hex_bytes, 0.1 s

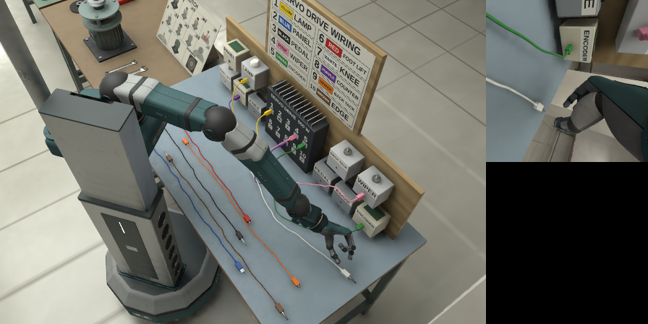R 323 1277 567, 24 65 -72, 94 1 33, 14, tips 15 26 125, 15 68 125, 6 44 74. Base. Camera 2158, 0 80 59, 100 0 0

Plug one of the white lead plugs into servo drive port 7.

8148058127F67D77F3D94800800800800800800800800800800800800
